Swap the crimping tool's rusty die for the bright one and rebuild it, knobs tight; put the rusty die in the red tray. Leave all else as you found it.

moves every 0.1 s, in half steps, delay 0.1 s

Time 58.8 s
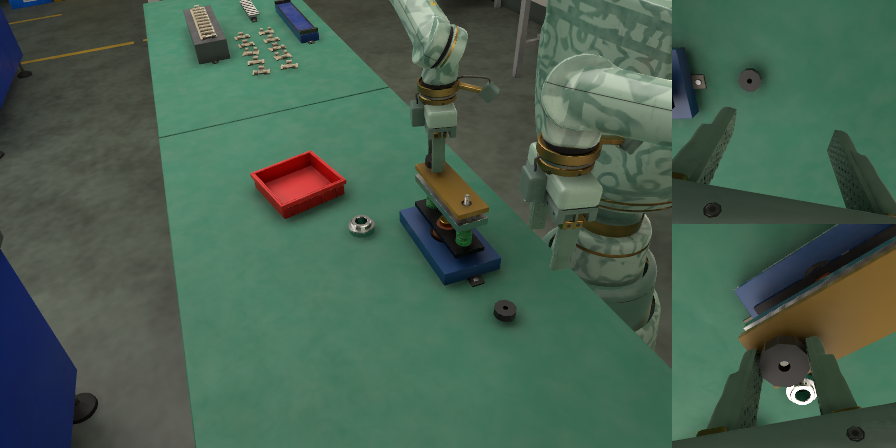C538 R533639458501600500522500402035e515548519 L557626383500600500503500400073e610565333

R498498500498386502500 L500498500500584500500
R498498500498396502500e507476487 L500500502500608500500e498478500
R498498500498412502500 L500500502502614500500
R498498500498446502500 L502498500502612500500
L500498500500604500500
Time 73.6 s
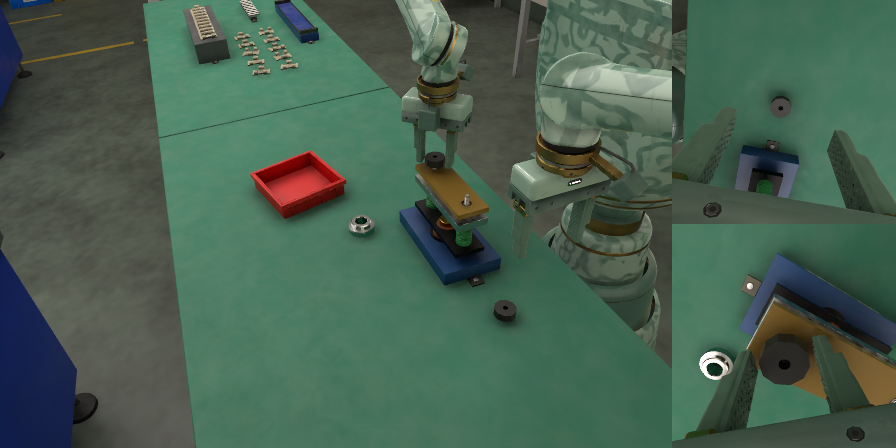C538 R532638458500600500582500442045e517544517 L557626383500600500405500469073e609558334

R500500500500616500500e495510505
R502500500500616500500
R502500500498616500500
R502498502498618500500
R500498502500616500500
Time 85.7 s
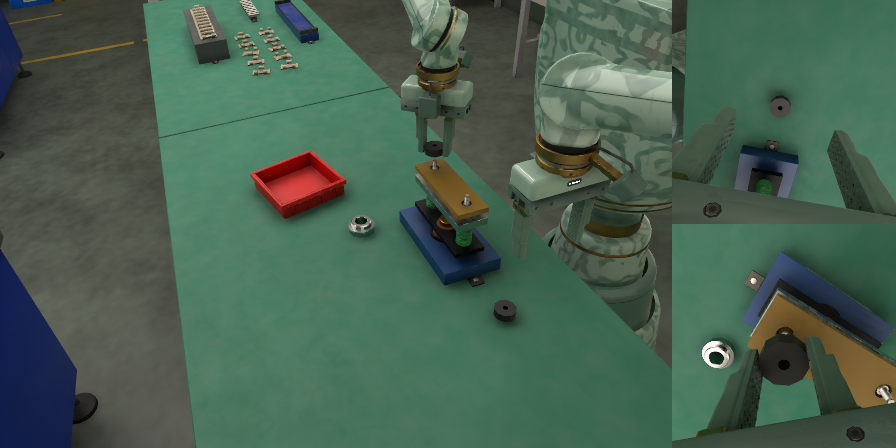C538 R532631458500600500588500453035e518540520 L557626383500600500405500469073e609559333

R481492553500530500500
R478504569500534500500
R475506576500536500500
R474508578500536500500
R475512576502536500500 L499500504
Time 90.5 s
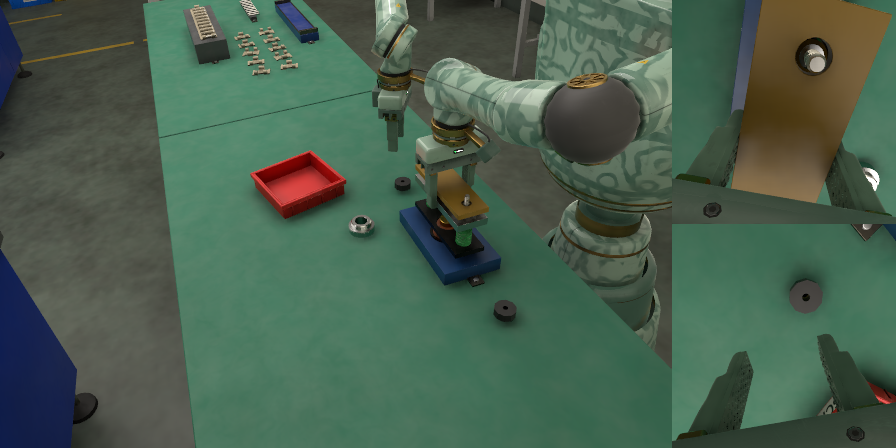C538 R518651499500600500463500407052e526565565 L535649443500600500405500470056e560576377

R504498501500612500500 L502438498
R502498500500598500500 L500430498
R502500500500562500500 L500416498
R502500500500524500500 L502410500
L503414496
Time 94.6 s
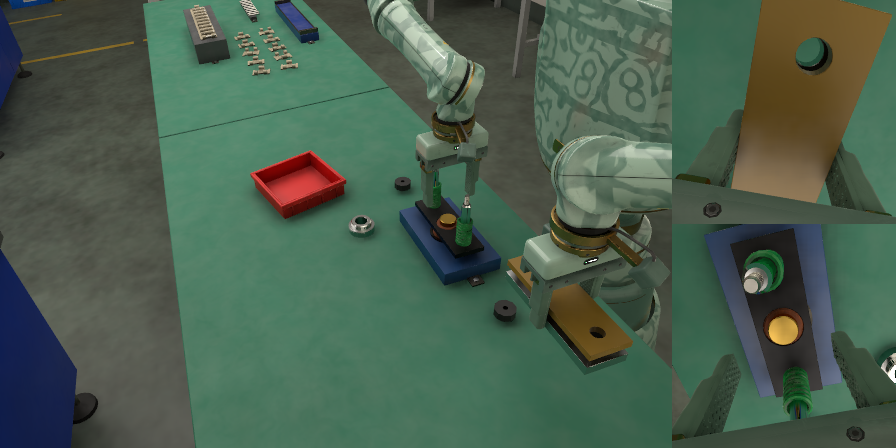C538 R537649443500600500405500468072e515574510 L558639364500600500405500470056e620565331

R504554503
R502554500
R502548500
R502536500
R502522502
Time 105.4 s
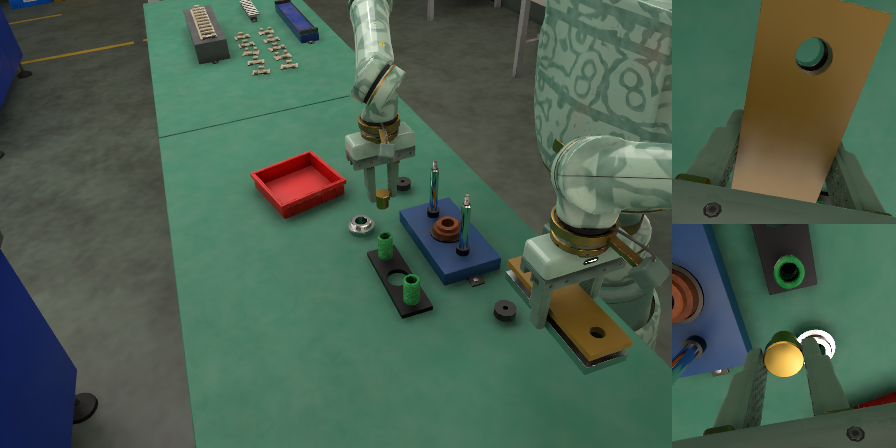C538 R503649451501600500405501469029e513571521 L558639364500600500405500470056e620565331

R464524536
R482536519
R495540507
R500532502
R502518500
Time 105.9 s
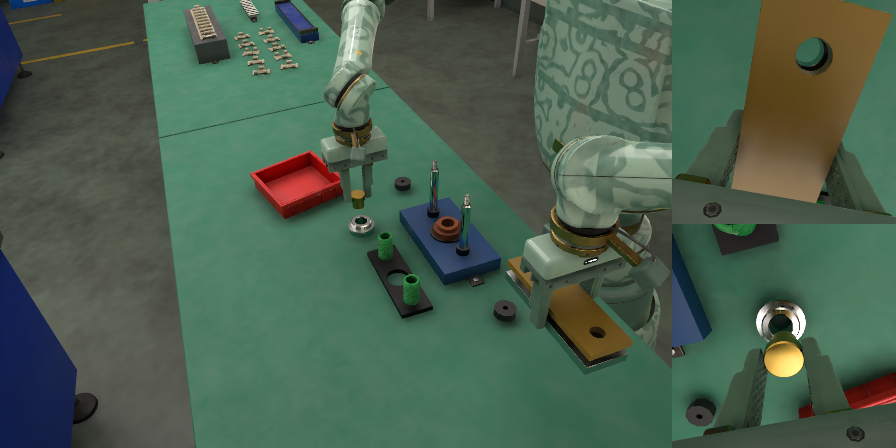C538 R496656458501600501405501469029e514575523 L558639364500600500405500470056e620565331

R502506500
hold
hold
hold
R502500502
R504504503
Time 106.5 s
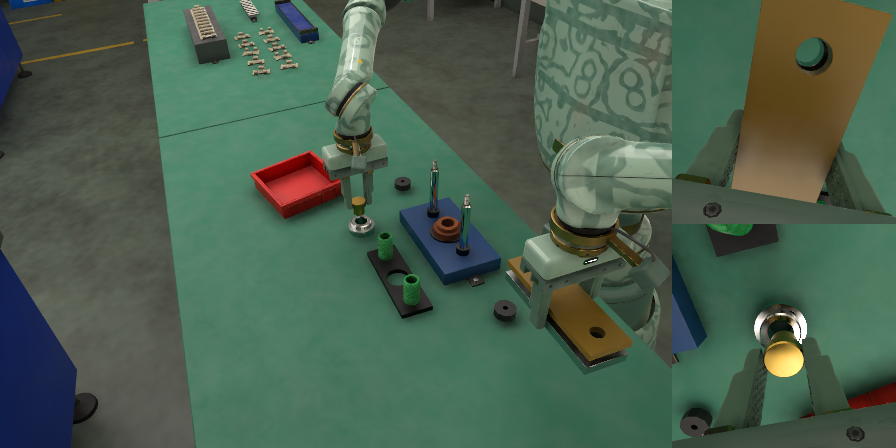C538 R496659457500600500405500469029e514577522 L558639364500600500405500470056e620565331

R504508503
R504510501
R504510501
R504508501
R504508501
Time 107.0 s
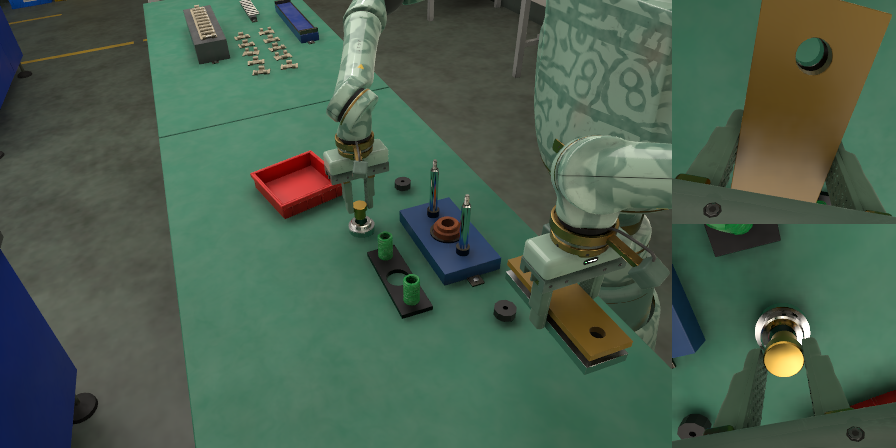C538 R497662458500600501405501469029e514578522 L558639364500600500405500470056e620565331

R504510503
R504510503
R502508502
R502508500
R502508500
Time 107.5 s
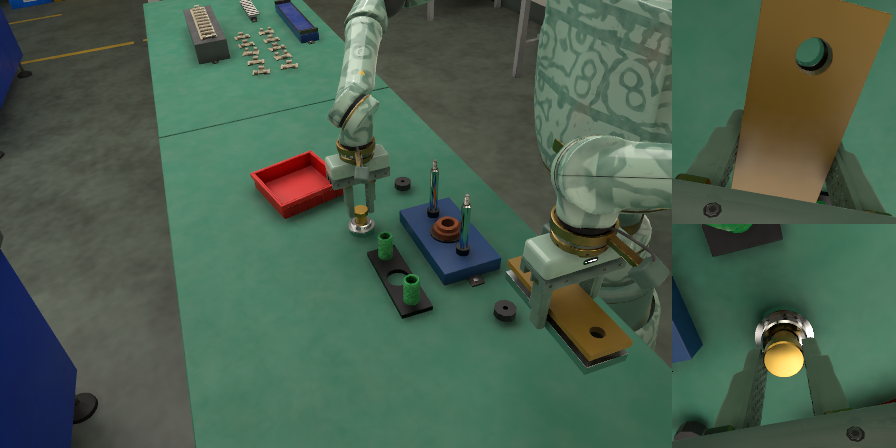C538 R497665458500600500405501469029e514580522 L558639364500600500405500470056e620565331

R502508500
R500508502
R502510502
R502510502
R502508500
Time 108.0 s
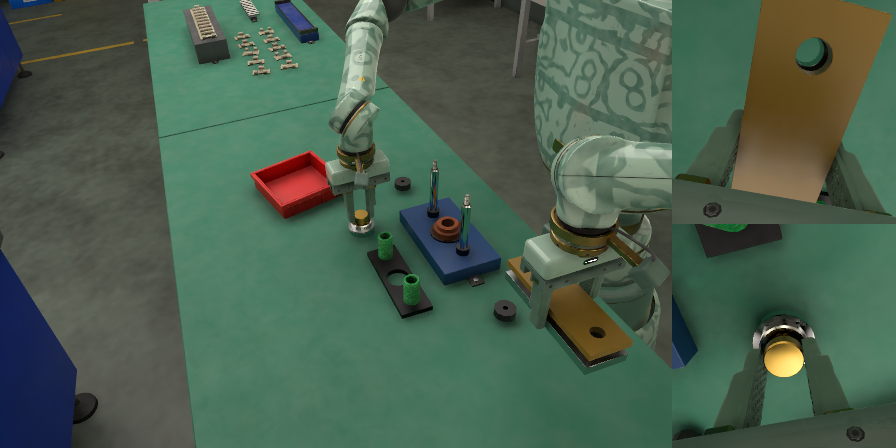C538 R497668458500600501405501469029e515582521 L558639364500600500405500470056e620565331

R500508500
hold
R502502502
hold
hold
R502502502498500500529
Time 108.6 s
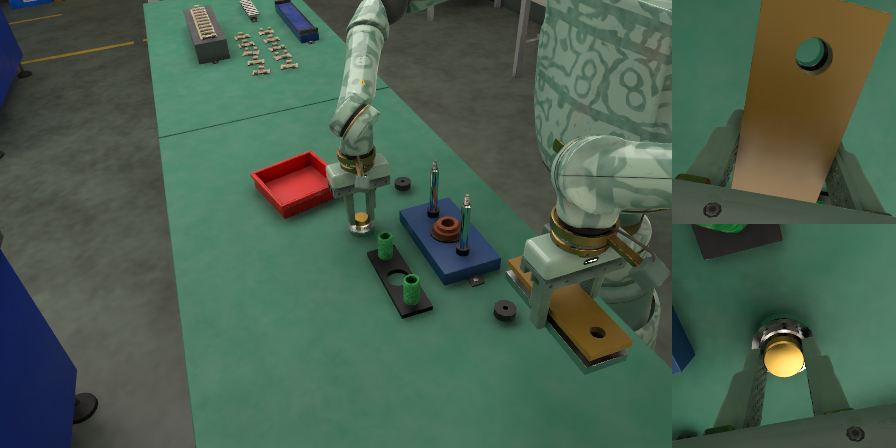C538 R497669457500600500405501469029e515583520 L558639364500600500405500470056e620565331

R502500502
R502496502
R502490502500500502500
R502474502
R502456500
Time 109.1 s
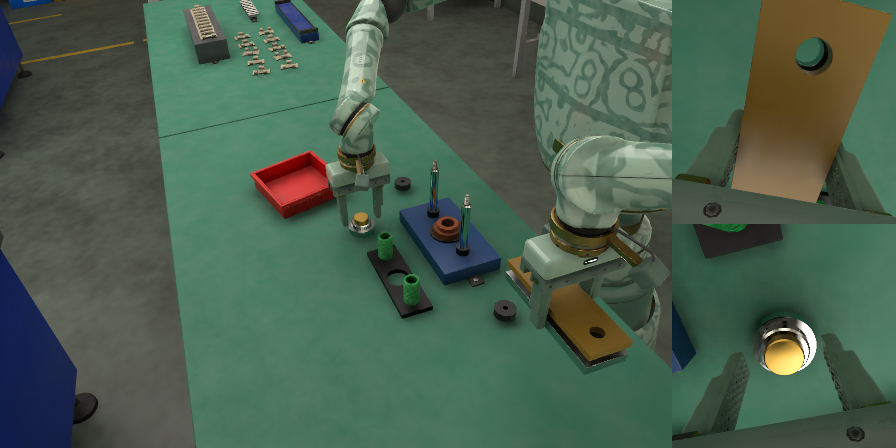C538 R497668458500600500405500469058e515582521 L558639364500600500405500470056e620565331

R507436495
R515424489
R529432477
R544452464
R561474449
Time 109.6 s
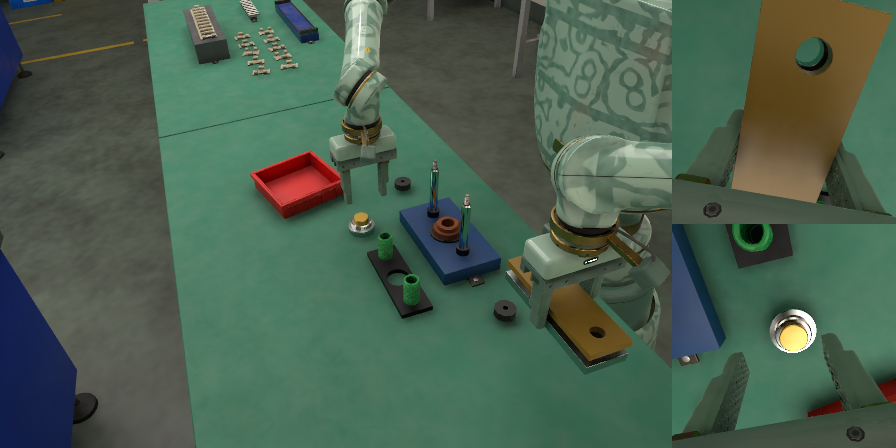C538 R502651453500600500405500469058e513572521 L558639364500600500405500470056e620565331

R572488437
R583498441
R589502453
R592506480
R589508502
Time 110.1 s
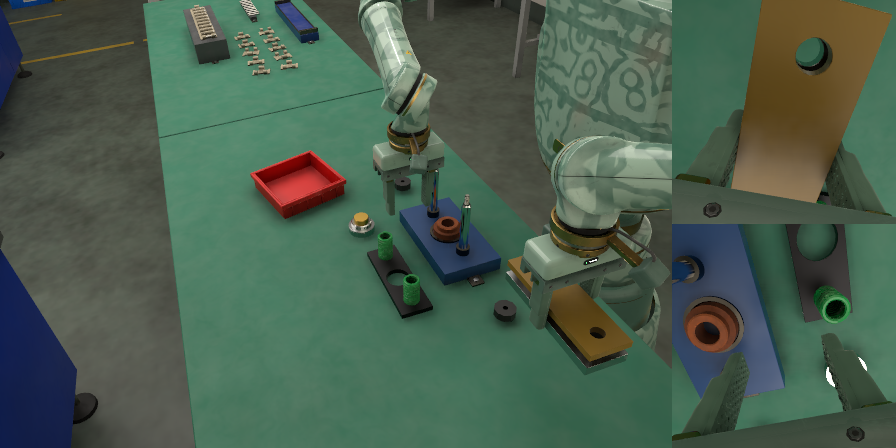C538 R521650440500600500405500469058e514573510 L558639364500600500405500470056e620565331

R576508515
R560506516
R540504514
R523502509
R511500504
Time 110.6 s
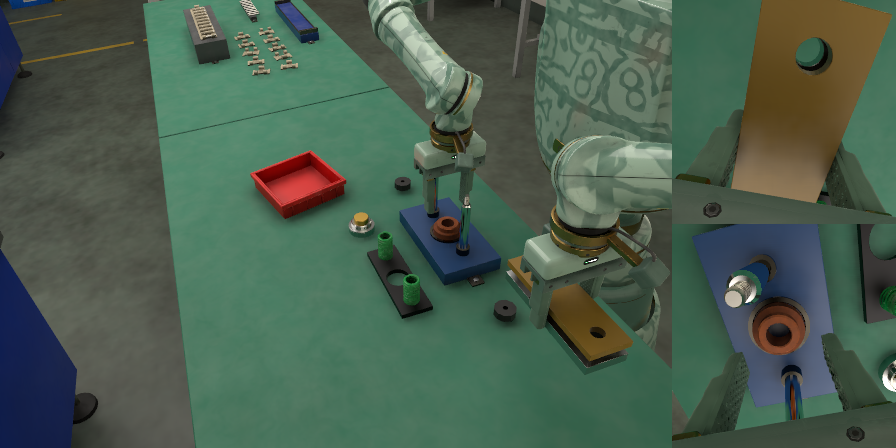C538 R536652443499600500405499469058e515575509 L558639364500600500405500470056e620565331

hold
hold
hold
R502514502
R502530502500498498500
R502538502
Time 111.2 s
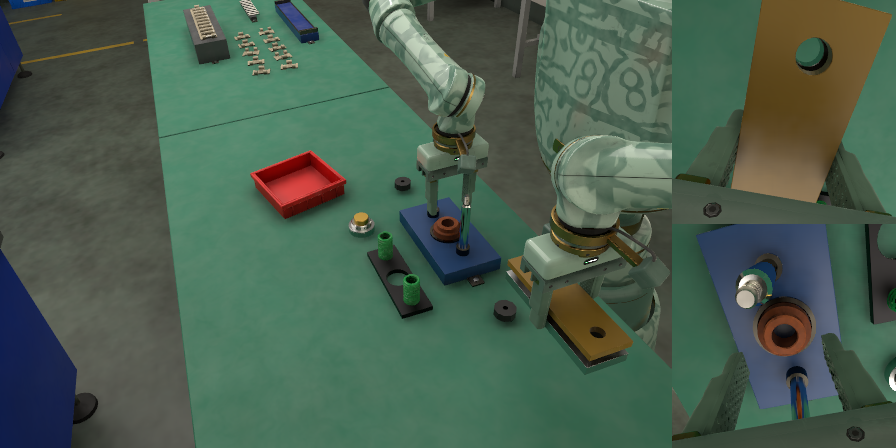C538 R537655443500600500405500469058e515577509 L558639364500600500405500470056e620565331

R502536502
R500532500
R502526502
R502518502
R502510502500500502460
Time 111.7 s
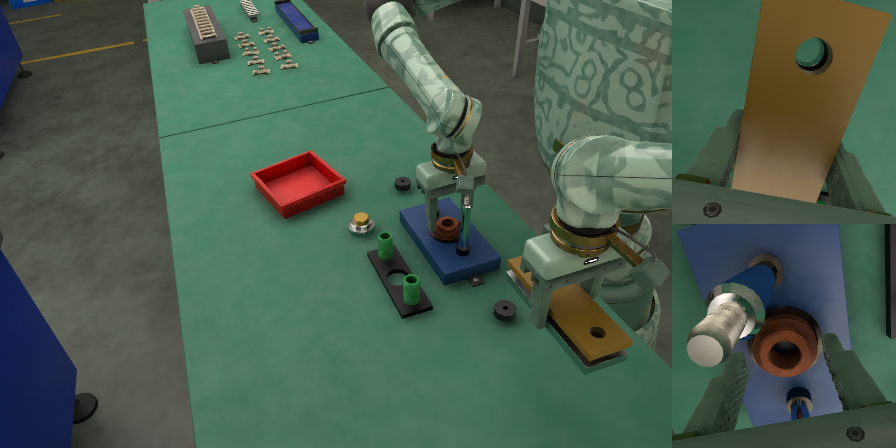C538 R537663443501600500405501468058e516581508 L558639364500600500405500470056e620565331

R502504500500500502460
R502500500500502500460
R502498500500502500490
R502498500500500500490
R502498500500500500490
hold
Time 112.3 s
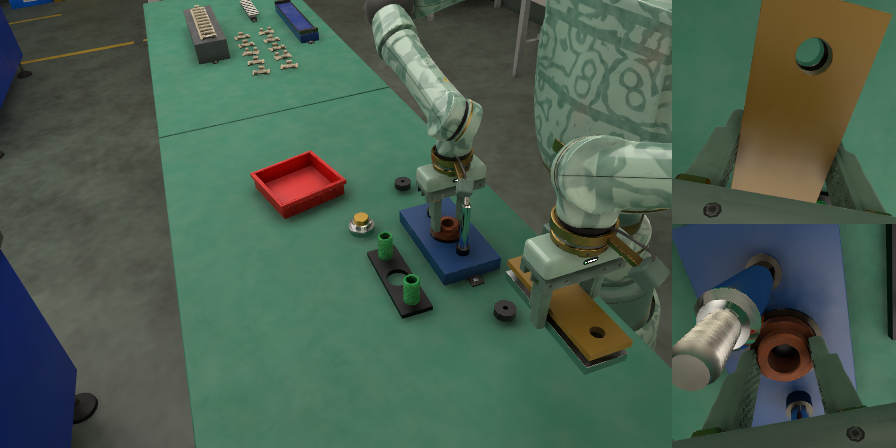C538 R537664443500600500405500469039e516582507 L558639364500600500405500470056e620565331

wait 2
R502490502
R502480502
R502468502
R502460500 L504490503
R500452502
R494442499
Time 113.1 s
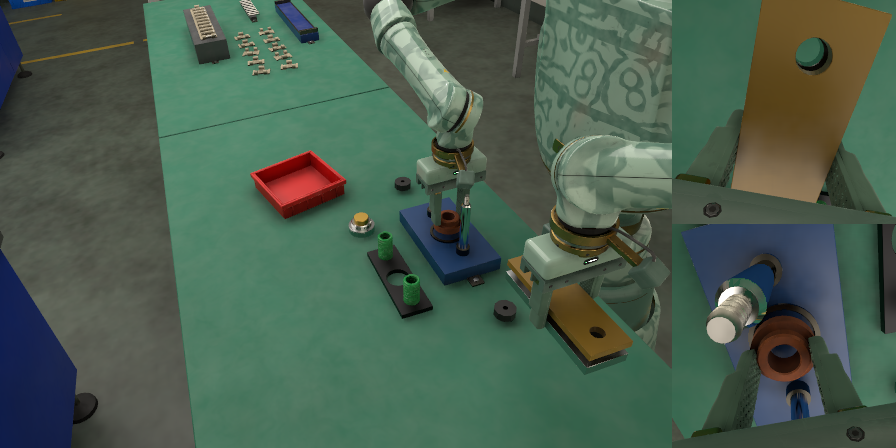C538 R537658443500600500405500469039e515578508 L558639364500600500405500470056e620565331

R477446493
R461462490
R438480486
R417492487
R408498510
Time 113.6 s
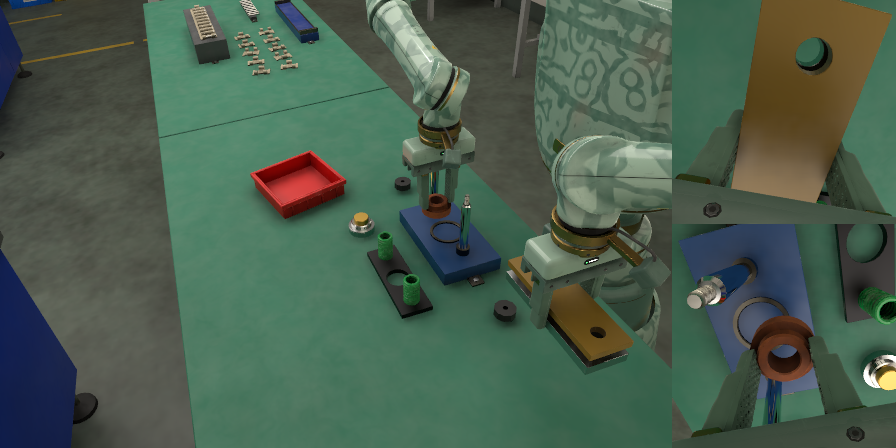C538 R527649440500600501405501469039e515572509 L558639364500600500405500470056e620565331

R409500537
R414500562
R417500577
R420500584
R422500584
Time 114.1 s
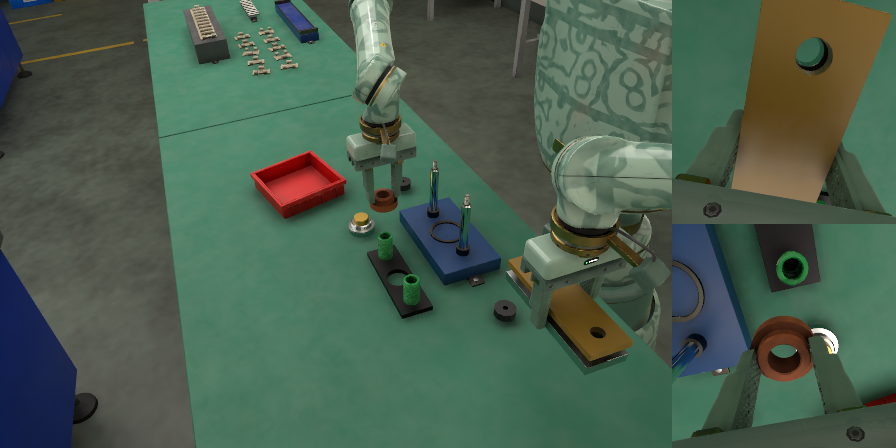C538 R504649453500600500405501469039e513570523 L558639364500600500405500470056e620565331

R422500584
R422500584
R422500582
R422500584
R422500584
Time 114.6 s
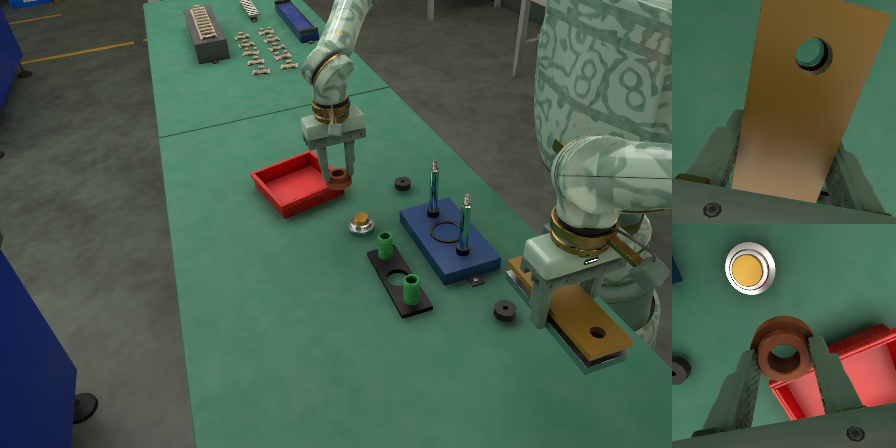C538 R485650472501600500405501469039e514570534 L558639364500600500405500470056e620565331

R424500583500500502500
R427502577
R435506569
R454512548
R476518528
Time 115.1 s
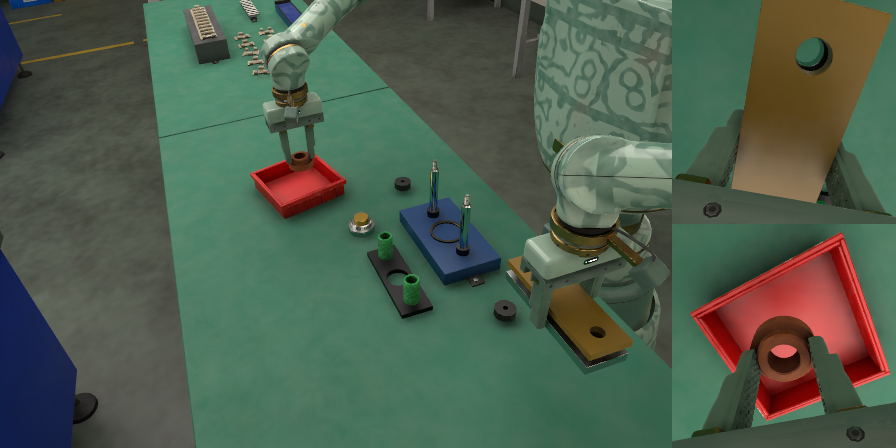C538 R465652492501600500405500469039e515572539 L558639364500600500405500470056e620565331

R492520511
R499514504
R502506500
hold
hold
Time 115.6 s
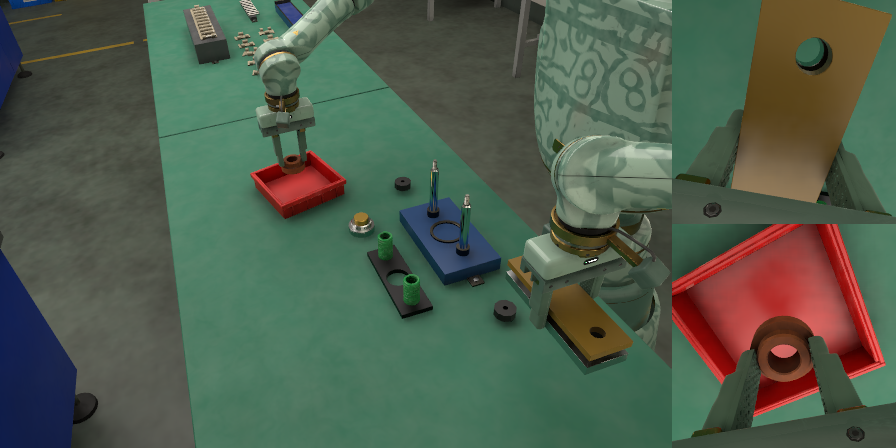C538 R462656496500600500405500469039e515575538 L558639364500600500405500470056e620565331

hold
R502514500
R502532500
R502548502
R502552502
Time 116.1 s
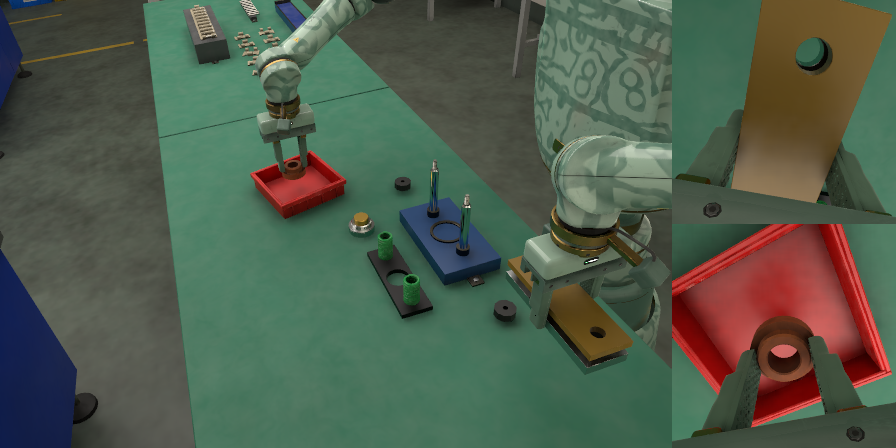C538 R461662496500600500405500469039e515579536 L558639364500600500405500470056e620565331

R504540501
R502524500
R502514500
R502514502
R502508502
